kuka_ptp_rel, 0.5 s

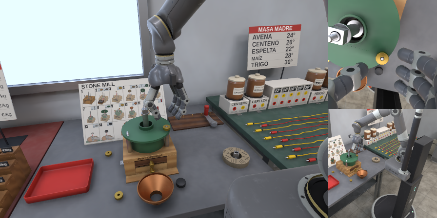R joints -25 17 4 110 -18 63 87, 492 232 235, 0 0 -100, 26 -97 0, 44, tips 0 -35 176, 30 32 178, 0 32 178, -30 32 178. Torso joints 768. Base. Camera -80 323 533, 89 -13 -44, -16 -99 -3

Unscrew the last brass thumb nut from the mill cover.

PTP_REL {A1 0.56, A2 2.97, A3 0.67, A4 1.91, A5 1.12, A6 -5.81, A7 2.32}
GRIP(44.1)
SET_torso({t1 0.8})
